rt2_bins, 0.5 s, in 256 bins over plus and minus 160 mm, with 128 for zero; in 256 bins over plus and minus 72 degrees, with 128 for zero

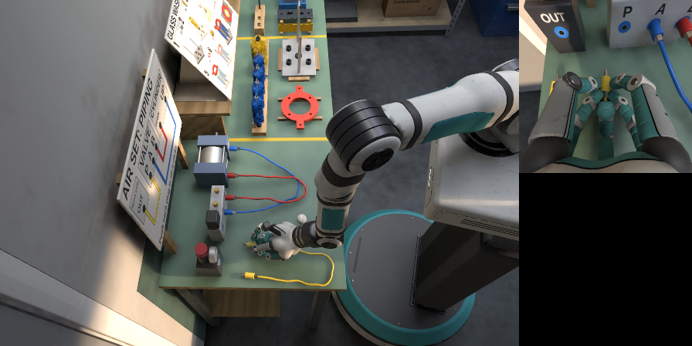R 539 263 25, 76 12 -64, -42 -66 -62, 22, tips 0 -24 147, 23 -7 147, 7 9 150, 13 -17 93, -10 -5 150. Base. Camera 355 636 1150, 20 -47 -86, -96 -29 -6

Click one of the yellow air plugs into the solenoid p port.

0 163 106 153 127 127 138 245 128 128 128 128 128 128 128 128 128 128 128 128 128 128 128 128 128 128
